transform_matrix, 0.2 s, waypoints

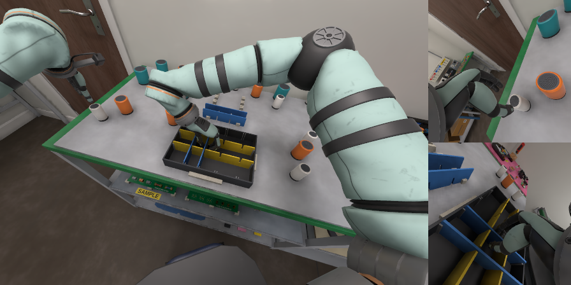R 472 -107 48, -1 0 -100, -53 -85 0, 16, tips 12 25 105, 18 54 105, 3 54 105. L 700 228 113, 0 0 -100, -87 -49 0, 42, tips 12 -12 104, 18 -67 105, 4 -67 105. Base. Head -17 38. Camera 219 -25 413, 56 -23 -80, -28 -96 8
right matrix: 0.848 -0.530 -0.010 0.472 -0.530 -0.848 0.003 -0.107 -0.010 0.003 -1.000 0.048; gripper: 0.016; thumb: 0.012 0.025 0.105; index: 0.018 0.054 0.105; middle: 0.003 0.054 0.105
left matrix: 0.487 -0.873 -0.002 0.700 -0.873 -0.487 0.004 0.228 -0.004 0.000 -1.000 0.113; gripper: 0.042; thumb: 0.012 -0.012 0.104; index: 0.018 -0.067 0.105; middle: 0.004 -0.067 0.105
base: 0.000 0.000 0.000
head: -0.298 0.655

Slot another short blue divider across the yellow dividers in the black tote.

right matrix: 0.848 -0.530 -0.010 0.478 -0.530 -0.848 0.003 -0.111 -0.010 0.003 -1.000 0.080; gripper: 0.015; thumb: 0.012 0.026 0.105
left matrix: 0.487 -0.873 -0.003 0.700 -0.873 -0.487 0.004 0.228 -0.005 0.000 -1.000 0.113
head: -0.290 0.649
